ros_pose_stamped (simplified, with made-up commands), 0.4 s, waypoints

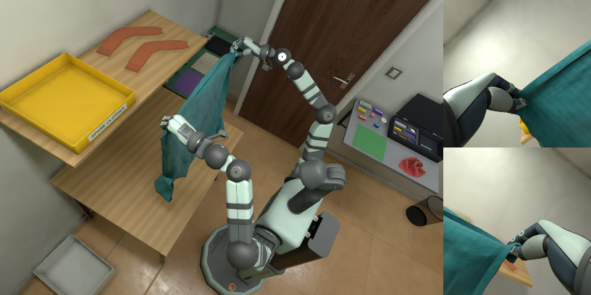R 617 -264 776, 63 39 -67, 75 -8 66, 0, tips 12 33 105, 18 41 105, 4 41 105, -10 39 102. L 556 181 783, 71 -13 -69, -70 -11 -70, 0, tips 12 -31 105, 18 -42 106, 3 -41 106, -11 -38 103. Base. Camera 252 547 1429, 17 -53 -83, -80 -57 20
right_pose: {position: {x: 0.6168, y: -0.2640, z: 0.7755}, orientation: {x: 0.623, y: 0.668, z: 0.392, w: 0.106}}
right_gripper: {position: 0.0000}
right_thumb: {thumb_x: 0.0117, thumb_y: 0.0329, thumb_z: 0.1048}
right_index: {index_x: 0.0183, index_y: 0.0408, index_z: 0.1051}
right_middle: {middle_x: 0.0041, middle_y: 0.0410, middle_z: 0.1049}
right_ring: {ring_x: -0.0102, ring_y: 0.0386, ring_z: 0.1025}
left_pose: {position: {x: 0.5564, y: 0.1807, z: 0.7834}, orientation: {x: -0.668, y: 0.632, z: -0.330, w: 0.213}}
left_gripper: {position: 0.0000}
left_thumb: {thumb_x: 0.0125, thumb_y: -0.0311, thumb_z: 0.1054}
left_index: {index_x: 0.0179, index_y: -0.0423, index_z: 0.1056}
left_middle: {middle_x: 0.0031, middle_y: -0.0413, middle_z: 0.1061}
left_ring: {ring_x: -0.0108, ring_y: -0.0382, ring_z: 0.1025}
base: {forward: 0.0000, left: 0.0000, turn_left: 0.000}

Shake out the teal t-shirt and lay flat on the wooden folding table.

right_pose: {position: {x: 0.6166, y: -0.2648, z: 0.7758}, orientation: {x: 0.625, y: 0.666, z: 0.394, w: 0.104}}
right_thumb: {thumb_x: 0.0181, thumb_y: 0.0689, thumb_z: 0.0837}
right_index: {index_x: 0.0147, index_y: 0.0196, index_z: 0.0930}
right_middle: {middle_x: 0.0043, middle_y: 0.0306, middle_z: 0.0987}
right_ring: {ring_x: -0.0102, ring_y: 0.0385, ring_z: 0.1025}
left_pose: {position: {x: 0.5560, y: 0.1813, z: 0.7846}, orientation: {x: -0.668, y: 0.633, z: -0.330, w: 0.207}}
left_thumb: {thumb_x: 0.0178, thumb_y: -0.0689, thumb_z: 0.0838}
left_index: {index_x: 0.0150, index_y: -0.0188, index_z: 0.0927}
left_middle: {middle_x: 0.0049, middle_y: -0.0290, middle_z: 0.0989}
left_ring: {ring_x: -0.0107, ring_y: -0.0387, ring_z: 0.1024}
